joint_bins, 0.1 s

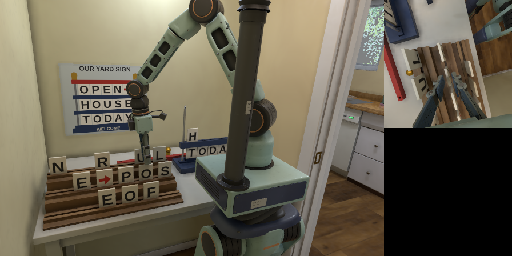R joints -38 27 10 117 -13 42 -34, 326 275 154, 0 -11 -99, -100 -1 0, 24. Torso joints 432. Base. Camera -571 482 572, 87 -39 -30, -39 -92 6

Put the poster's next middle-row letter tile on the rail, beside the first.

127 132 127 128 127 124 129 45 128 128 128 128
